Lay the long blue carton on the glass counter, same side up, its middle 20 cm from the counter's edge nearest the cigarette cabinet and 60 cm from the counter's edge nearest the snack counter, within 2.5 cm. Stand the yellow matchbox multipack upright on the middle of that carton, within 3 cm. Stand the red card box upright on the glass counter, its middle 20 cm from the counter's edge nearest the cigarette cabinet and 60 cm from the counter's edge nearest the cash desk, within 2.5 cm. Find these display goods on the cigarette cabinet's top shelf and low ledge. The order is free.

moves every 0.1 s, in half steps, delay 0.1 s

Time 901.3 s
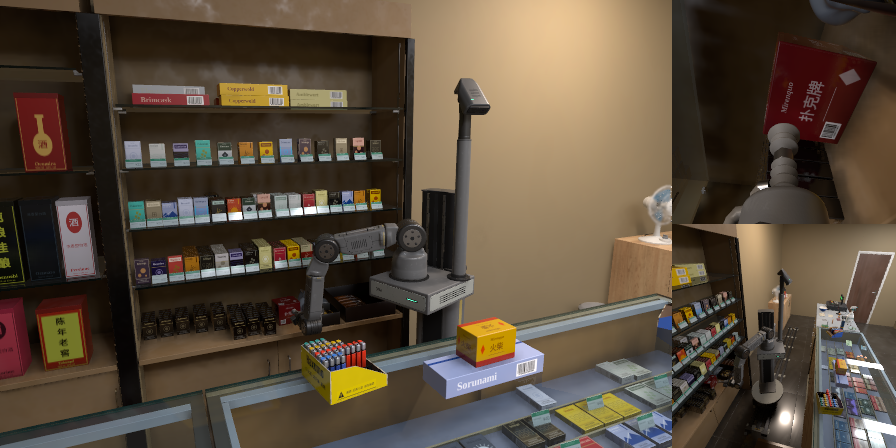C512 R451697721455503589539590517040e491610670

R489502522
hold
hold
hold
R492500512500498500460
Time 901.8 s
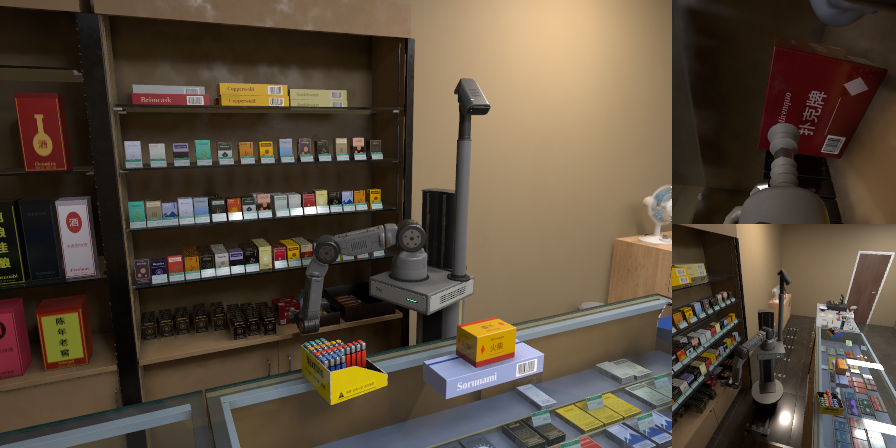C512 R448698725455503589539591517040e491612673

R486500525
R485500529
R488500526
R489500522500498500500
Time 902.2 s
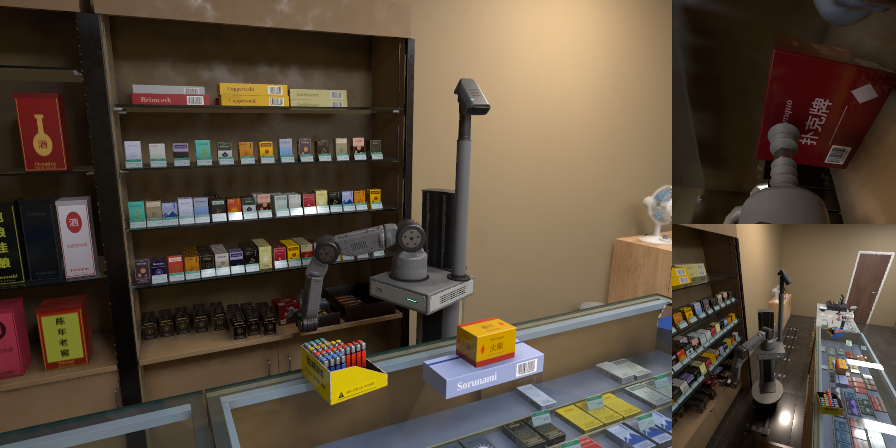C512 R446698729455503589539591517000e492613675

R491500518
R494498515
R495500511
R495500509
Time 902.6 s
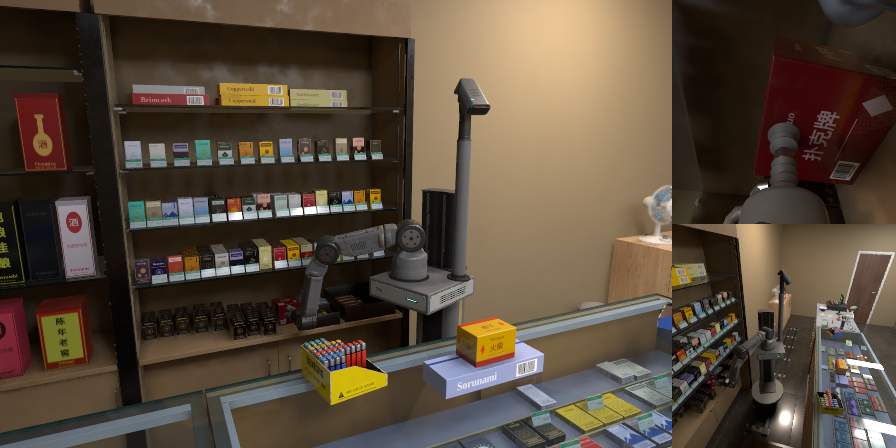C512 R444697733454503589539591517000e492613676

R499500504
hold
hold
R503490490491500495500
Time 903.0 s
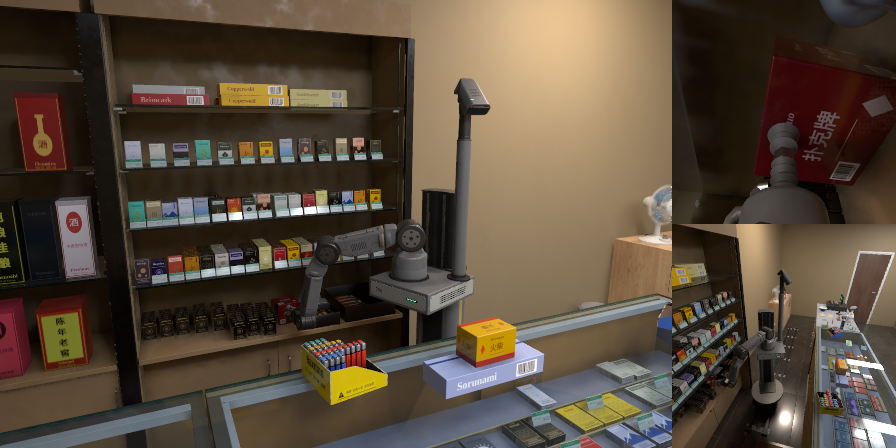C512 R444697734454502589539591518000e492614677

R504480480482500491500
R505474474478500489500
R506476473478500489500e496426505
R505476474478500489500
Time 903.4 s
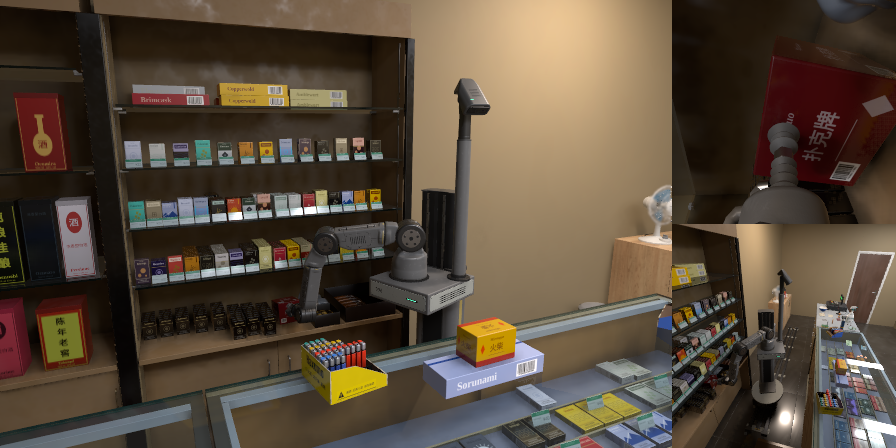C512 R445694730454517587545589506000e491604676

R506478481478500489500
R505480483478500489500
R503484482479500488500
R503486482479500488500
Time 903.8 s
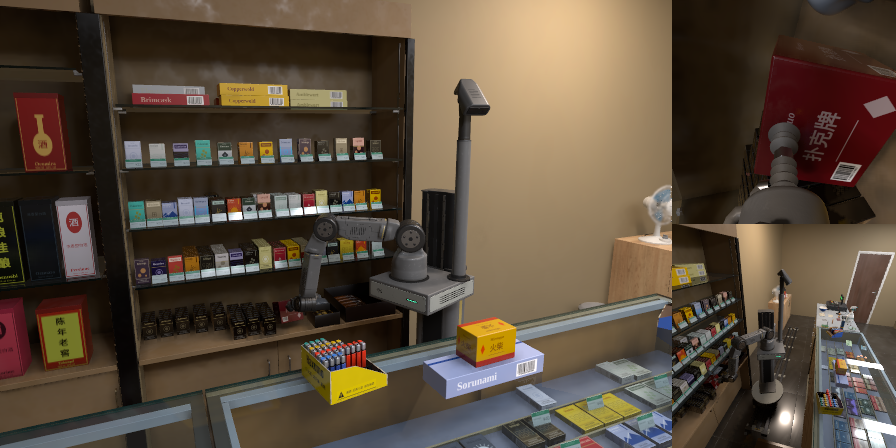C512 R446690726457535583552585491000e491590678

R503486484478500489500
R503488484478500489500
R504490485478500489500
R504490485476500489500e514458523
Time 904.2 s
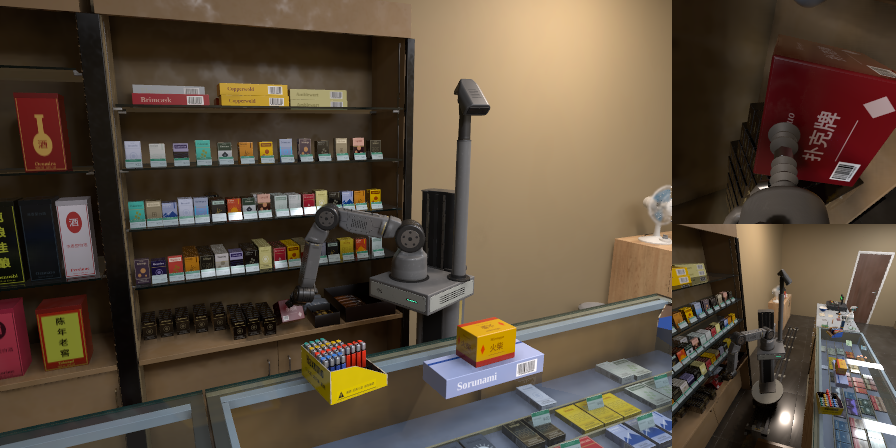C512 R446688723460550577558579479000e493580681

R503490484477500487500e514462523
R503488484478500489500
R506482481480500490500
R508470481488500492500
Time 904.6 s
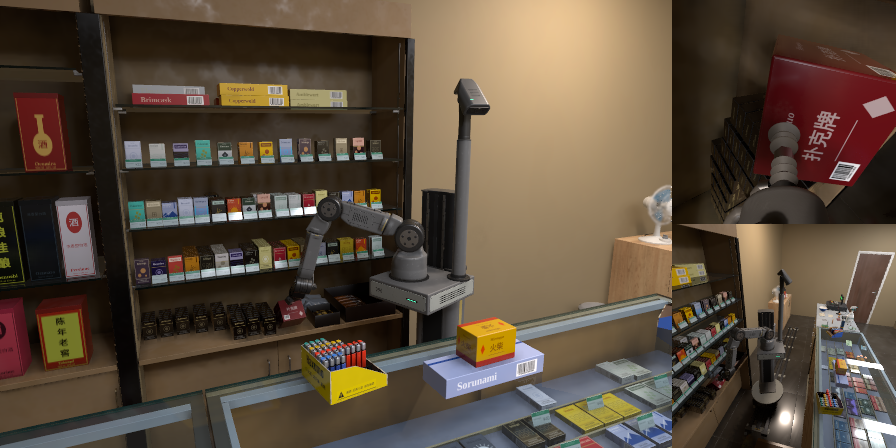C512 R447686719466567566566567465000e496572685

R504464485495500496500
R503472488
hold
hold
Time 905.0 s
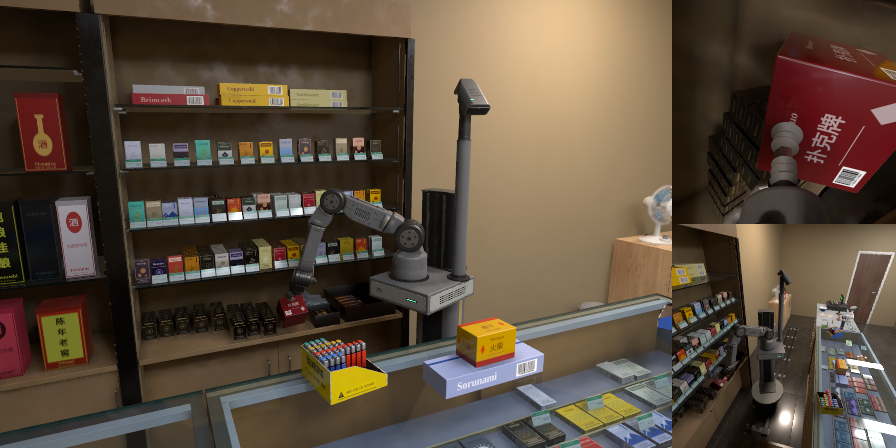C512 R448680716468571562567564462000e499565685

hold
R510494472
R523490444e502488480
R529486421
R534486412
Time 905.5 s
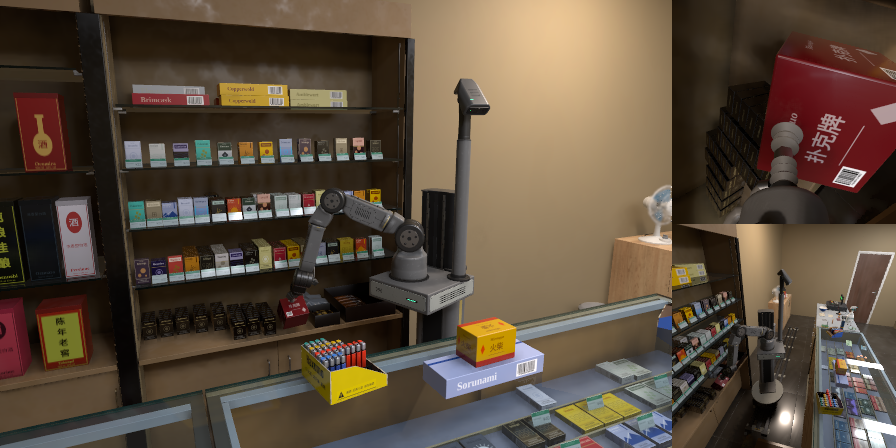C512 R450680710468571563567564462000e499563682

R535486402500496500500
R528484398499490502500e505486454
R517482401500480500500e507484460
R505480406500470500500
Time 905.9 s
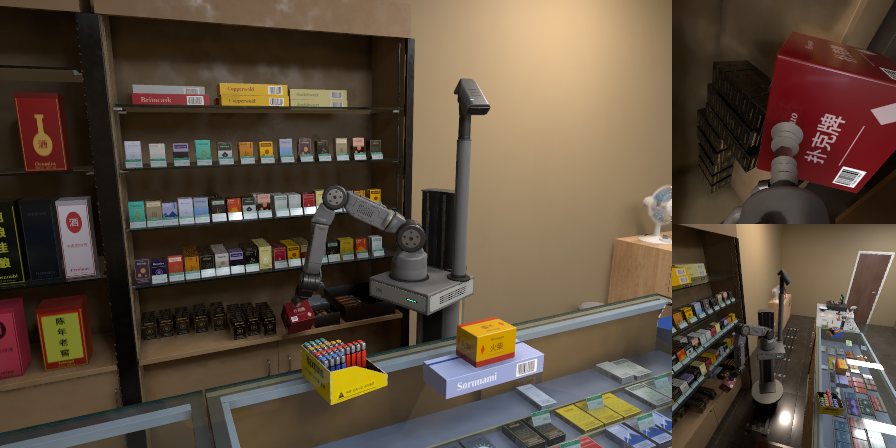C512 R457677690465571561568564465000e500559673

R494480419502464501500
R487482432502462501500
R485482437500462500500
R489482436500462500500
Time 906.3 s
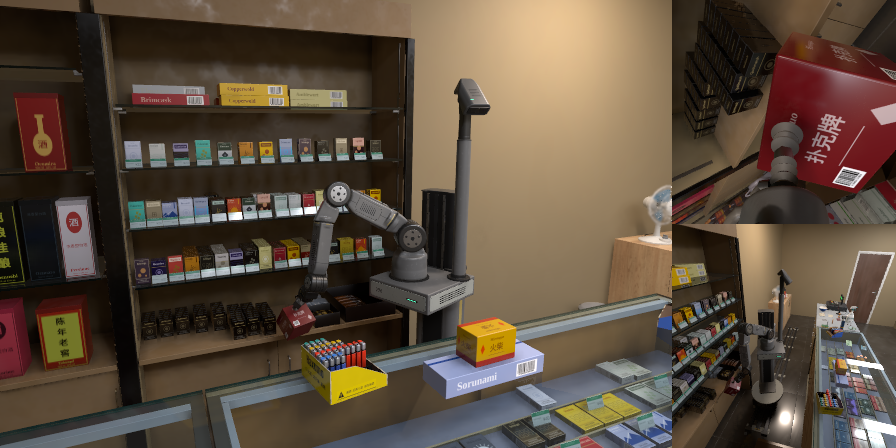C512 R456673671451571551575564484000e502555665

R491482433500462500500e510488488
R492482433500464500500
R497482432500464500500
R500482427500462500500
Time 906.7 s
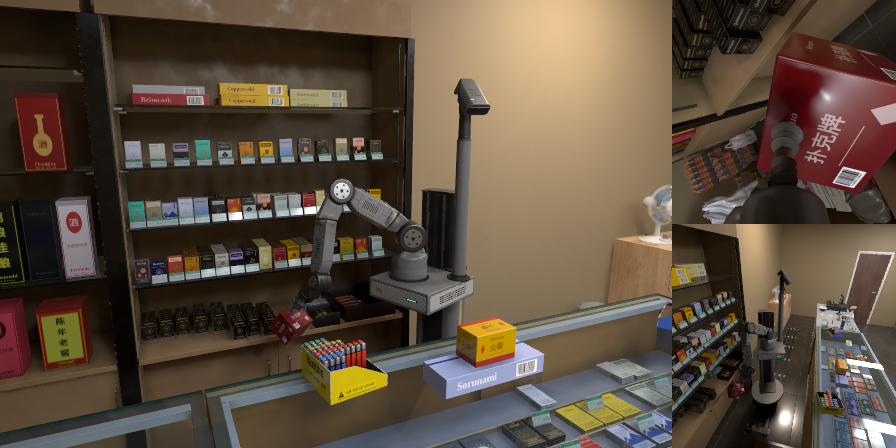C512 R454670657439571535577564505000e504552662

R502482428501462502500
R506482429501462502500e509490490
R509482428500462500500
R511482426500462500500
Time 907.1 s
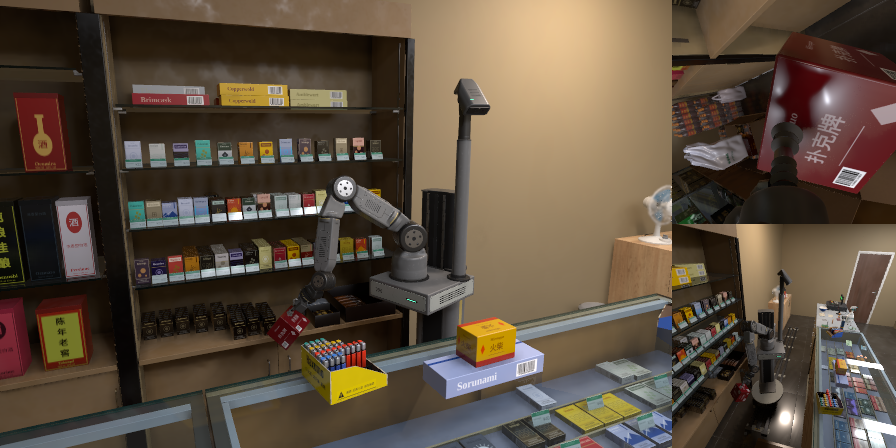C512 R455667641431571516572564527000e506550659

R516482425500462500500
R520484425500462500500e509492492
R522482425500464500500
R526480426500464500500
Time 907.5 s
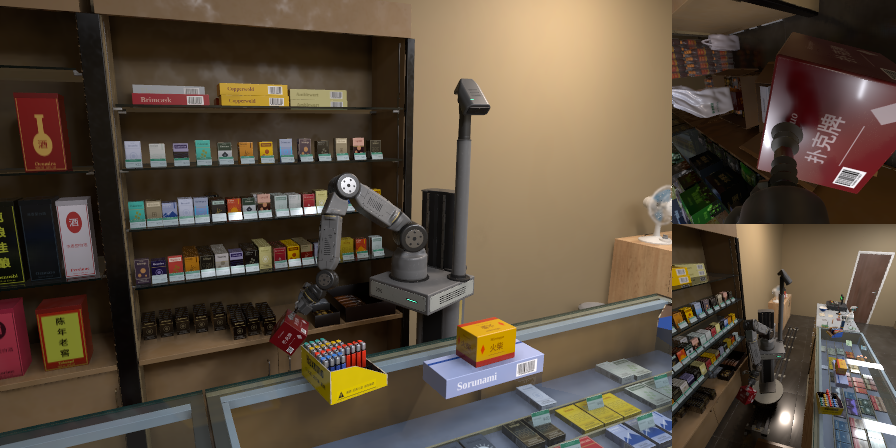C512 R458664624430571495561564547000e508548656

R533474424499462502500
R539472424499462502500e515486492
R544468421500462500500e517484492
R548466420500462500500e522480488
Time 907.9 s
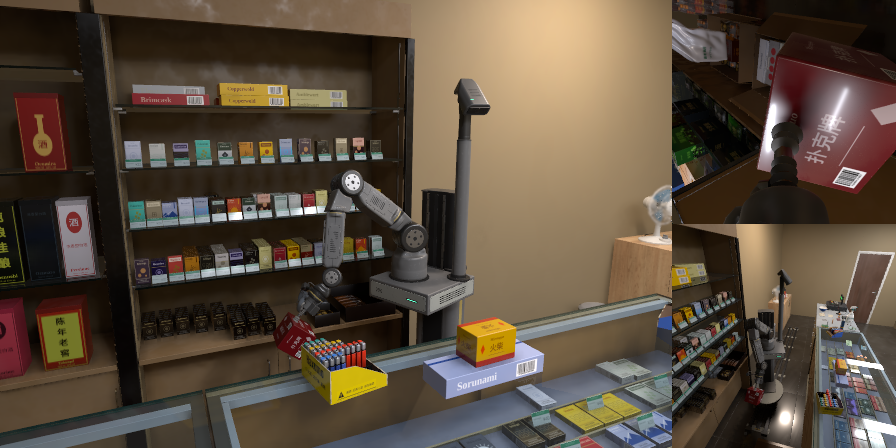C512 R465659608434571475545564562000e511545654

R555460420499462502500e529476486
R560454422499464502500e533474487
R564452425500466500500e535472487
R565450427500466500500
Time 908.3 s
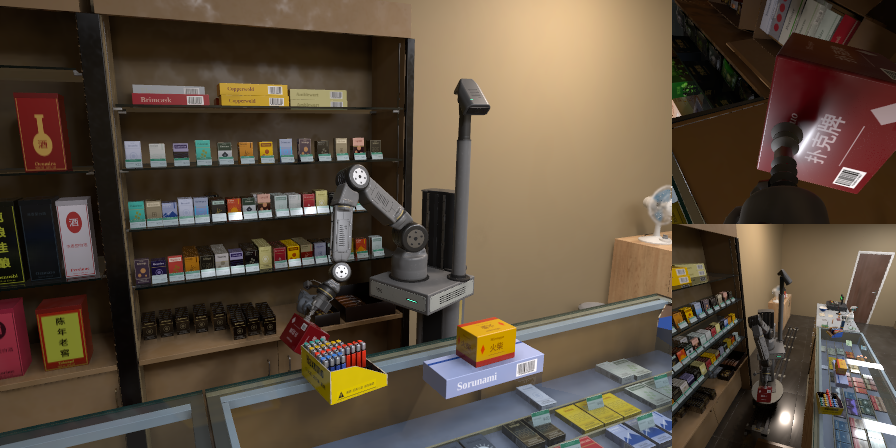C512 R476651590443571458526564572000e517539651

R566448430499468502500
R568446432499470502500
R569444435500470500500
R570442437500472500500
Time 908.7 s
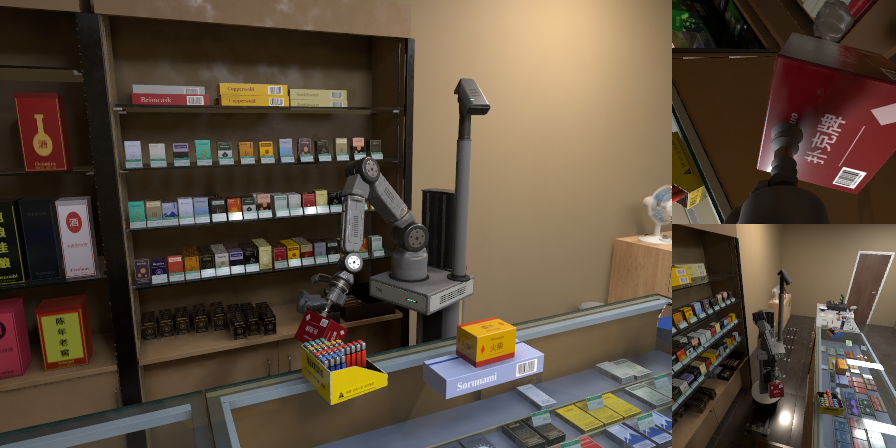C512 R491640574455571445508564577000e527532647

R570440439498474499500
R571440442498476501500
R571438444499476502500e562476489
R571436444500476500500e560478493
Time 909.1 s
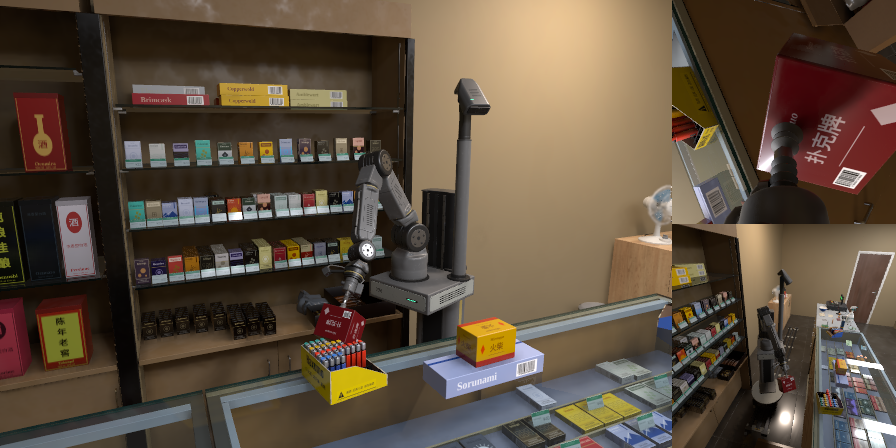C512 R506628560468571437492564576000e538526646

R570434445500478500500e555482497
R571434448498478501500e555484497
R574434447498478501500
R573434449500480500500
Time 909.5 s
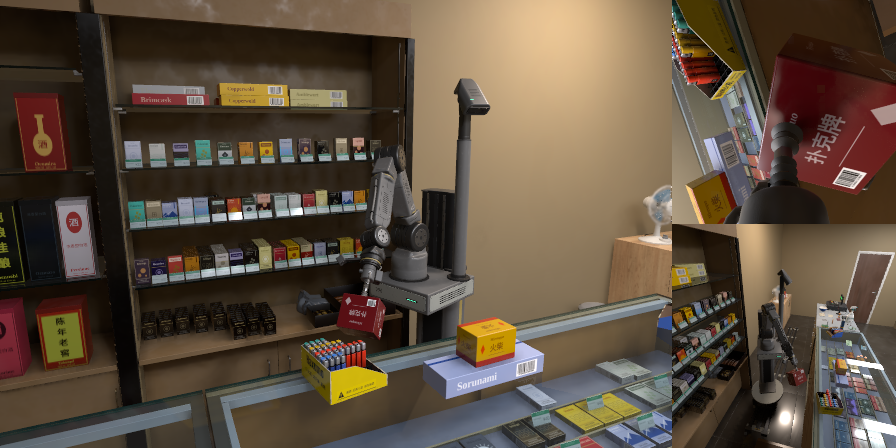C512 R522615548479571433479564574000e552522644

R573434450500480500500
R575436451498478501500
R580440455498478501500e530498496
R584442456498480499500
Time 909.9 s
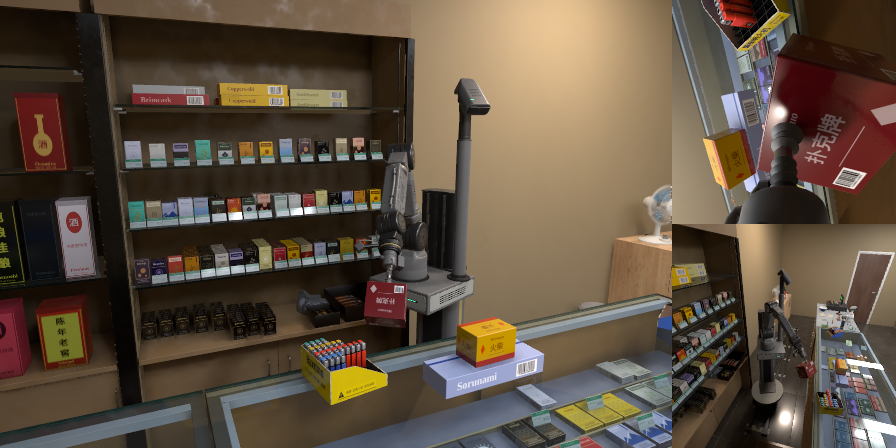C512 R539601537490571430467564570000e560520644

R590446457498480499500
R589452459499482502500
R592458462500482500500
R596464464498482499500
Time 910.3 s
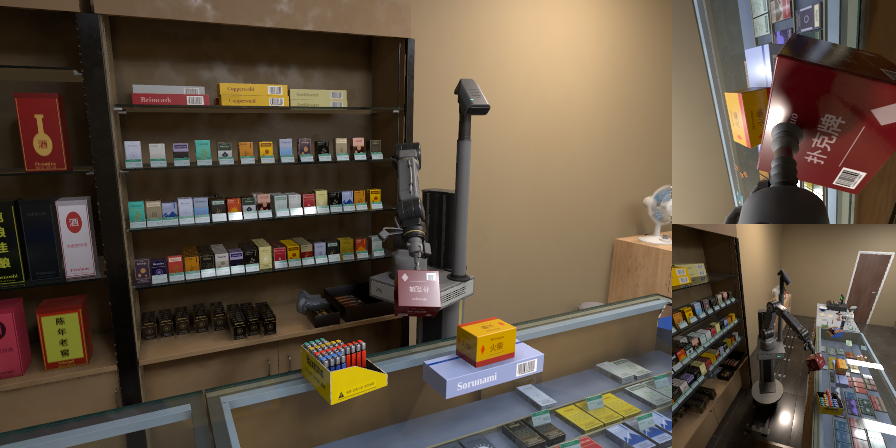C512 R558590527501571430457564564000e566520642

R599470467498482499500
R603474470498484499500
R603482474498486499500
R605488476500486500500
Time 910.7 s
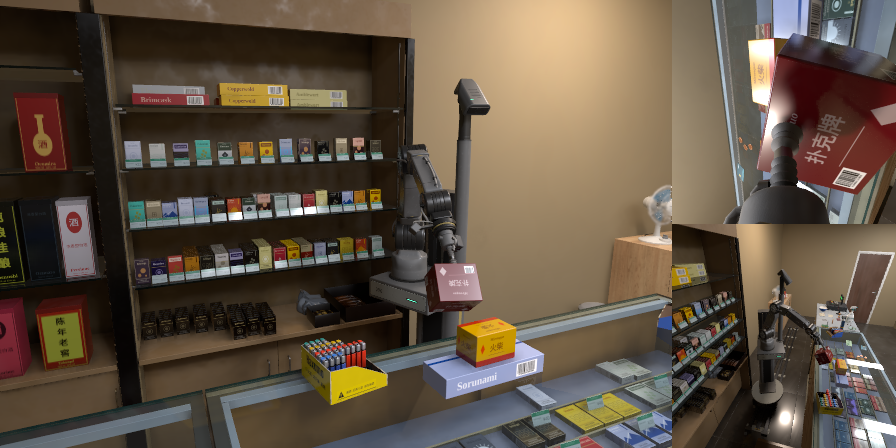C512 R577584520509571430450564559000e570521637

R606494479500488500500e538514471
R606500481498490499500e543514473
R607506483498490499500
R606512485500490500500
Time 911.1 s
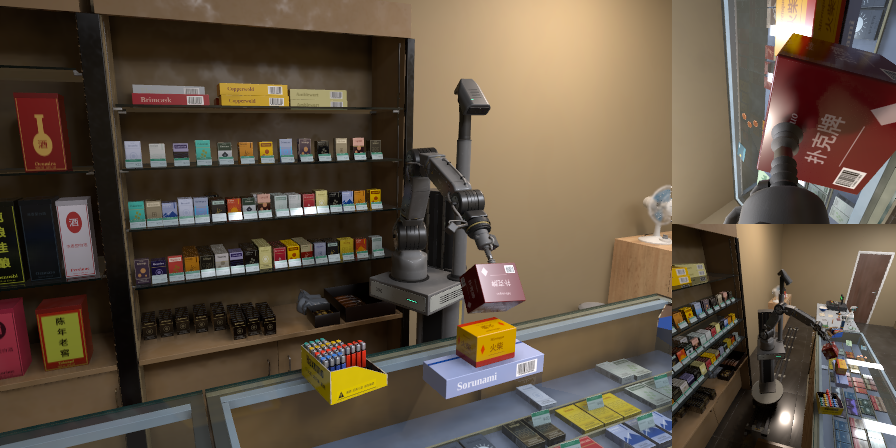C512 R603583514516571431444564553000e578524631

R606516487500492500500
R607516490498494499500
R605516491498494499500
R605516489500492500500
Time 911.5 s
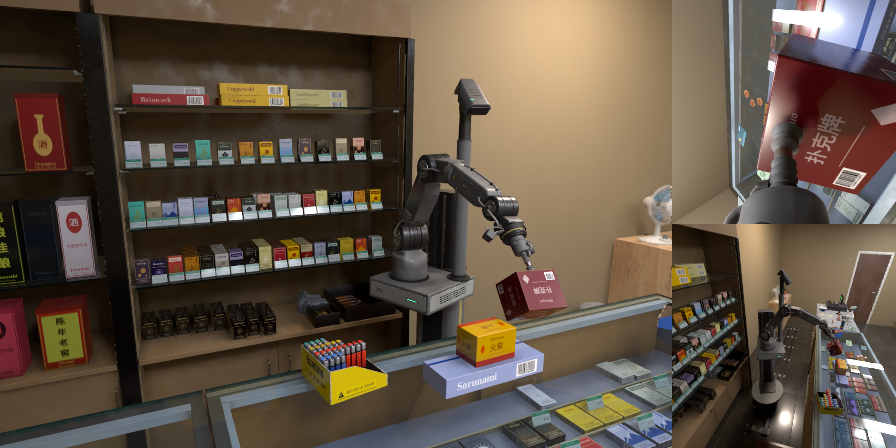C512 R627587511520571433441564549000e588530624

R603518489500492500500
R601520488498492499500
R589526487498494499500
R574532482498496499500
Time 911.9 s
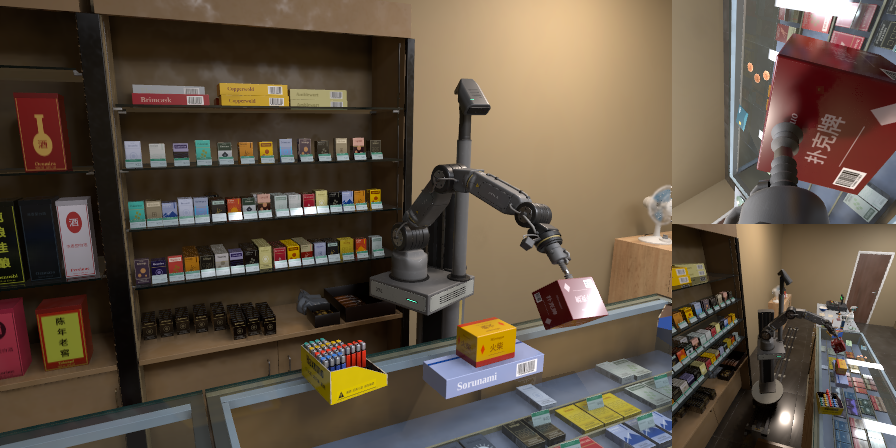C512 R650592508524571434438564546000e599538617

R552538478500496500500
R534542477
R518536480
R508528486
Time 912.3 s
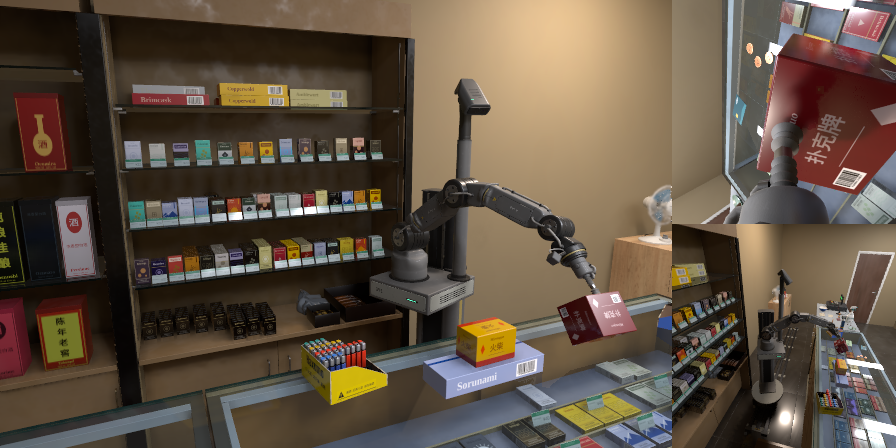C512 R662600504526571435437564545000e607550610

R502512492
hold
R499494502498500499500
hold
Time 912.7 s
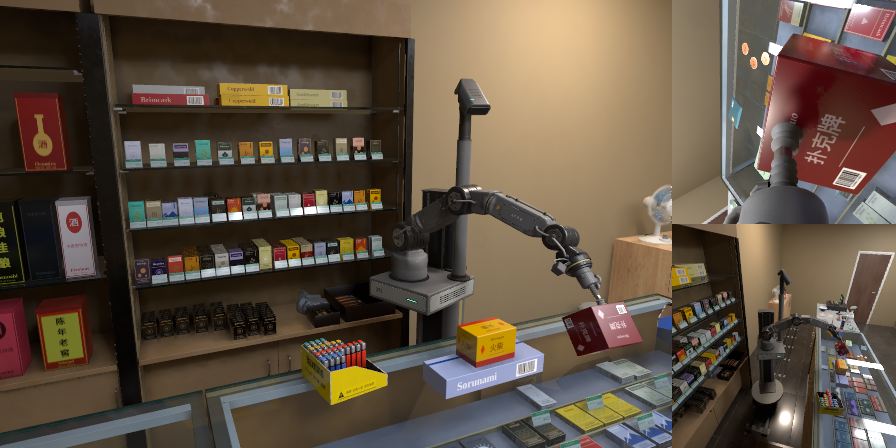C512 R664606501526571435437564544000e608554608

R499496502
hold
Re510498507
hold
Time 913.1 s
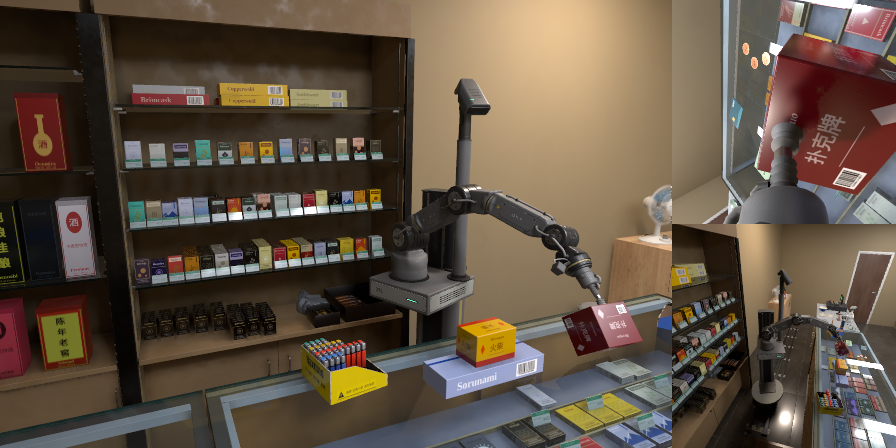C512 R664605501526571434437564544000e608554608

R499496504498500499500e514496508
R496500507492500498500
R496504515487500496500
R491508524481500492500
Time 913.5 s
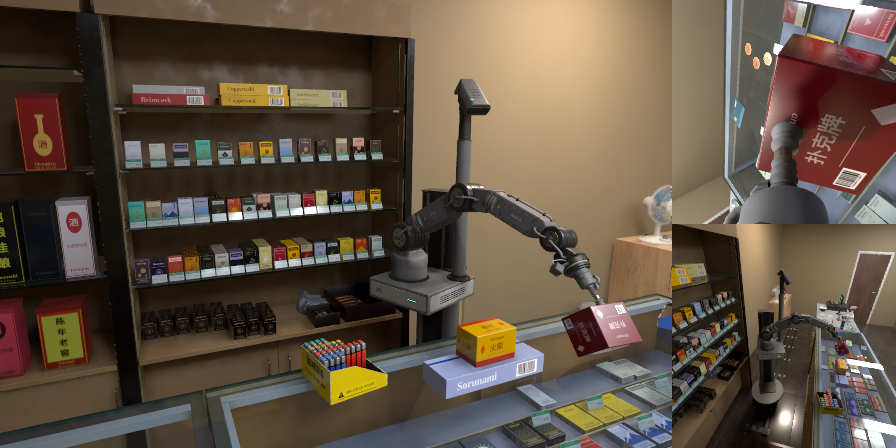C512 R664606502527568432438567542000e611553610

R488508528476500491500
R489510532474500490500
R489512532474500490500
R490518533474500490500
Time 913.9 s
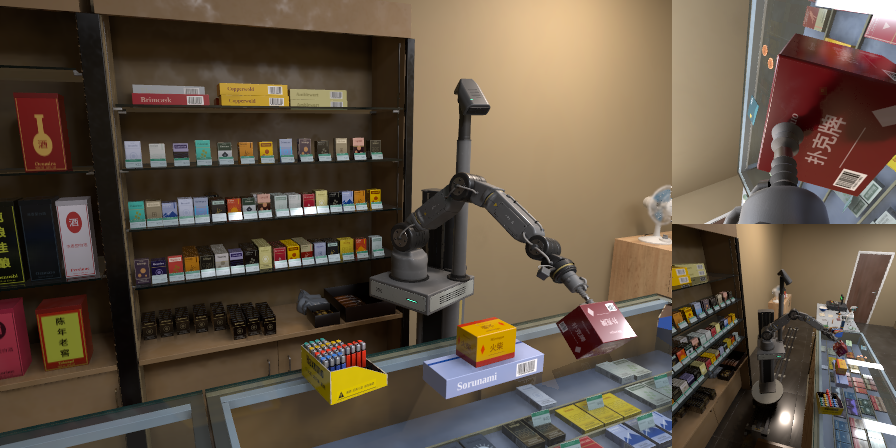C512 R661608508531552420444578528000e614546619

R491520531472500490500
R492524529472500490500
R492528527473500492500e537522517
R493534525473500492500e533528508
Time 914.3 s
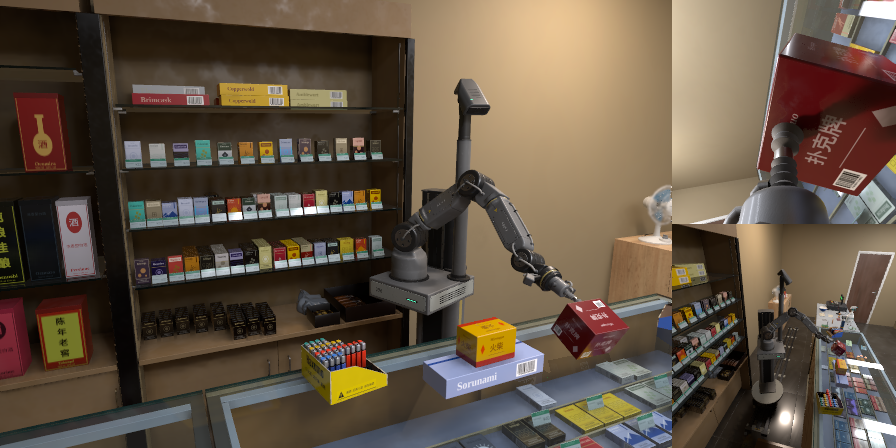C512 R659611515535530411451587510000e623546628

R491538524474500490500e535536502
R492538521476500491500
R492532519479500492500
R496526513485500494500
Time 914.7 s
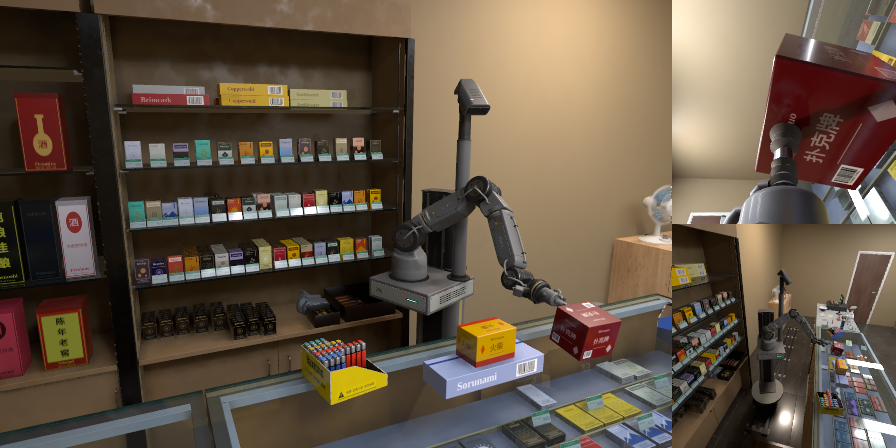C512 R656617521536509407458590492000e630552630

R498520508490500497500
R499514502
hold
hold
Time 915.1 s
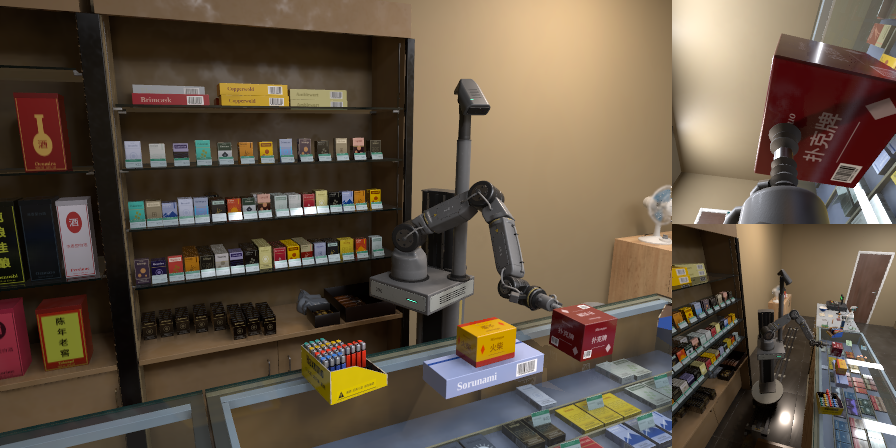C512 R655619523536501407460590485000e633556630

hold
R502506499
R502510499502498501530
R502510499
hold
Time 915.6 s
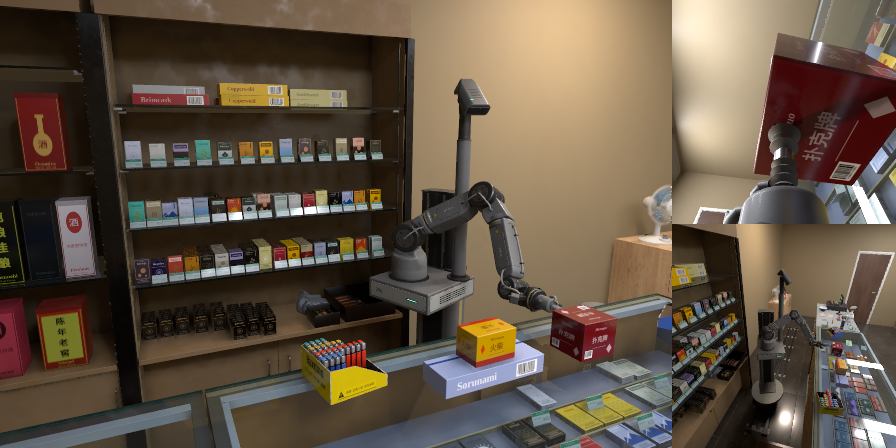C512 R656620523537501407460590485000e633556629

hold
hold
hold
R499500502
R495498511e490486499
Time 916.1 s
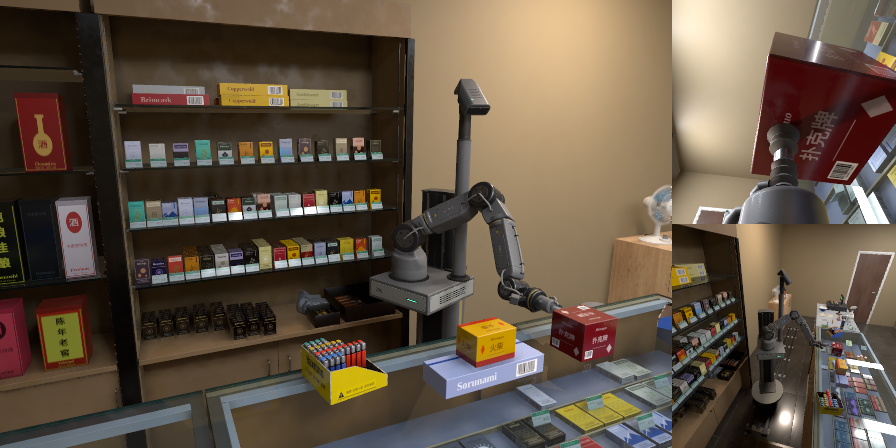C512 R656621523537502407460590486040e633557629

R490494526e481474501
R484486541498502499500e482464513
R481478551e476454518
R480466555e465444521
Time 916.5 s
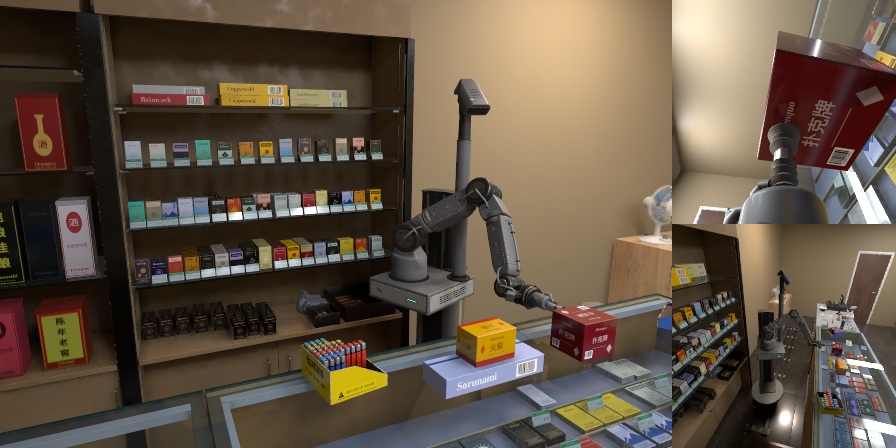C512 R654619528537501407460590486040e630552630

R479458552e462444529
R483462543e468454530
R487470530e472464519
R494484515e481480507
